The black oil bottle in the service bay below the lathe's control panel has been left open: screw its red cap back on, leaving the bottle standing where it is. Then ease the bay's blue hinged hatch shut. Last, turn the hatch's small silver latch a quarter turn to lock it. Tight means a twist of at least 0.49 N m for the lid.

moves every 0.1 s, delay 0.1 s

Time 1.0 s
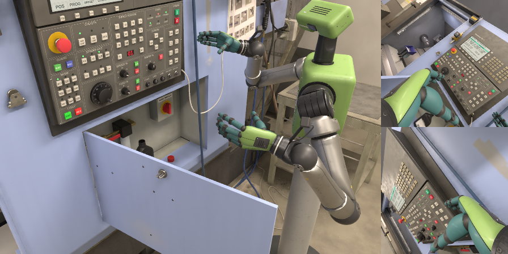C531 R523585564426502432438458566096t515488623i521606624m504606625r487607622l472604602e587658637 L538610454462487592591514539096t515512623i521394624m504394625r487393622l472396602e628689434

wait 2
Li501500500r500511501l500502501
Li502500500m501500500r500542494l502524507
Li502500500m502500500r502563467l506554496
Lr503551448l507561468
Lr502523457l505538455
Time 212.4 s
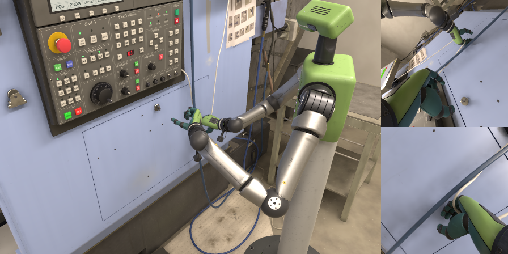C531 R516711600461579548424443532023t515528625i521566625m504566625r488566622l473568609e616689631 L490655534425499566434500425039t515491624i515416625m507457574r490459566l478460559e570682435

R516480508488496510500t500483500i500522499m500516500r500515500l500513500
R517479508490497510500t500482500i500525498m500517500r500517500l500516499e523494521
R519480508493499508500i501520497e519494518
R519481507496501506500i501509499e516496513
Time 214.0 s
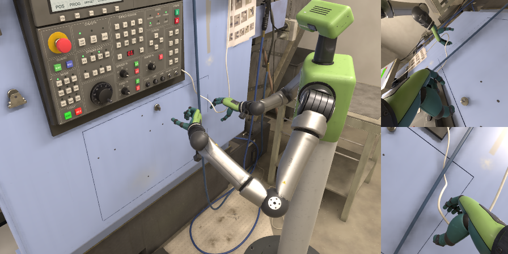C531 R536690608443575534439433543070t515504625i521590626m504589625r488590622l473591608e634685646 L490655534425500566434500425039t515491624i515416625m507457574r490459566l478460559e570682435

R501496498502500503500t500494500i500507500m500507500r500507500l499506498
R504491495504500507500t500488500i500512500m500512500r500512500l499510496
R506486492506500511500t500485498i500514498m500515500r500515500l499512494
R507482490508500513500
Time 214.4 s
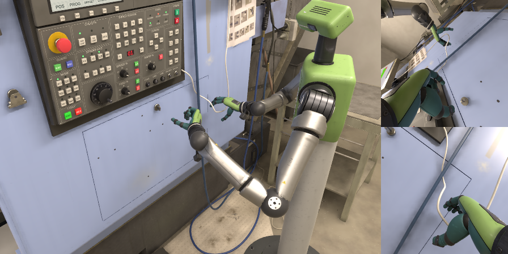C531 R537687607438569537444428540089t515495625i521600626m504598625r488599622l472599605e635686645 L490655534425500566434500425039t515491624i515416625m507457574r490459566l478460559e570682435

R509480488509500514500e500502497
R511481486509499514500i500504499
R514486480507498513500
R517491474506497511500
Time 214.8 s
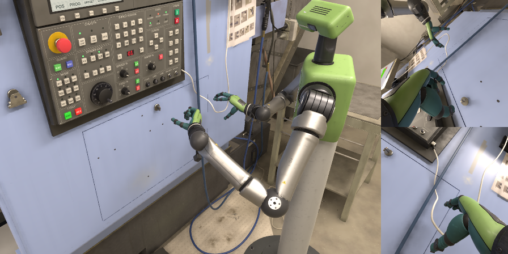C531 R541678601425550544460413530096t515488623i521603625m504606625r488606622l472602604e636688643 L490655534425500566434500425039t515491624i515416625m507457574r490459566l478460559e570682435

R519495470505497508500
R519498469504496506500e501510487
R517500468503495505500e499509487
R515501468502495504500e499509486
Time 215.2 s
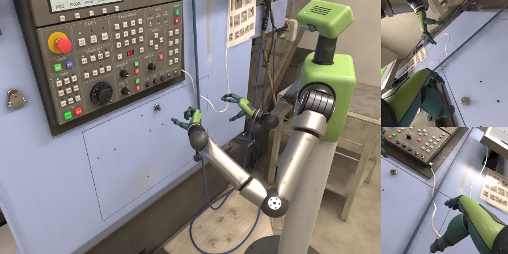C531 R549676588418537543469407522096t515488623i521605625m504606625r488606622l472602604e637692637 L490655534425499566434500425039t515491624i515416625m507457574r490459566l478460559e570682435

R513502466501494503500e499510484
R510503467500493501500e498509485
R507504473500494500500e498507488
R505503481500496500500
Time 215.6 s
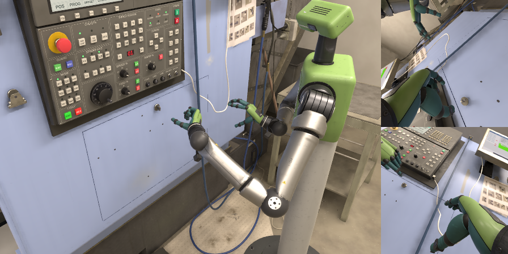C531 R554677574413534536470406518096t515488623i521605625m504606625r488606622l472602603e636696631 L490655534425500566434500425039t515491624i515416625m507457574r490459566l478460559e570682435

R503501490
R501500496
hold
hold
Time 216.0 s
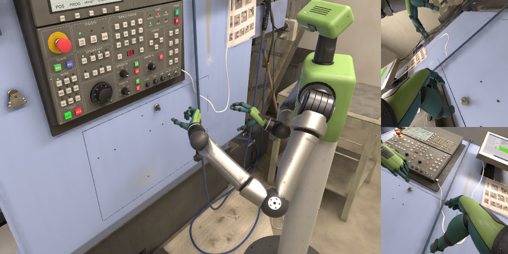C531 R555677570412534534470406517096t515488623i521605625m504606625r488606622l472602603e636697629 L490655534425500566434500425039t515491624i515416625m507457574r490459566l478460559e570682435

hold
hold
hold
hold
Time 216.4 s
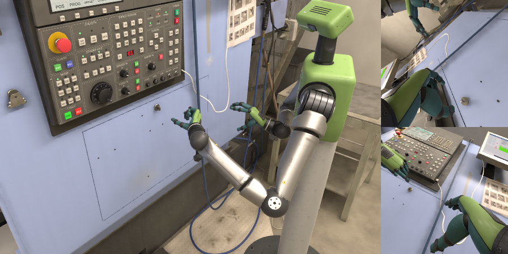C531 R555677570412534534470406517096t515488623i521605625m504606625r488606622l472603603e636697629 L490655534425500566434500425039t515491624i515416625m507457574r490459566l478460559e570682435

hold
hold
hold
hold
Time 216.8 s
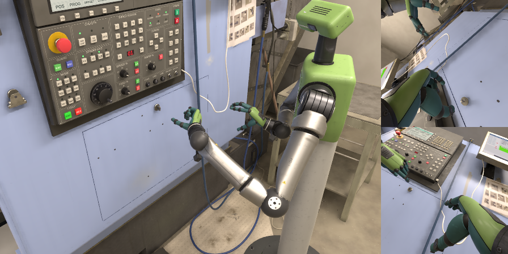C531 R555677570412534534470406517096t515488623i521605625m504606625r488606622l472603603e636697629 L490655534425500566434500425039t515491624i515416625m507457574r490459566l478460559e570682435

done
